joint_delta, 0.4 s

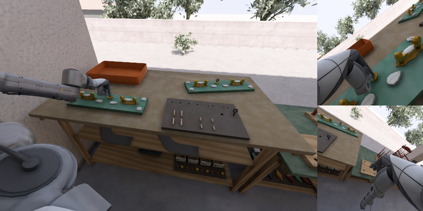R joints 15 136 -14 127 110 -36 35, 501 -451 255, 0 0 -100, 100 0 0, 104, tips 9 -10 133, 25 112 135, 7 113 135, -11 113 131. L joints 68 111 -105 107 30 -5 79, 542 628 42, 21 -4 -98, -97 -11 -21, 0, tips 22 -47 87, 19 -51 134, 7 -47 80, -11 -43 71. Torso joints 570. Base. Head 29 39. Camera 127 43 481, 68 38 -63, 49 -87 0

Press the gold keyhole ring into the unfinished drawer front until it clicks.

R494499506498499498502500 L500489476466362532637500t500500500i500499500m500500500r500500500 B500500500 E499500
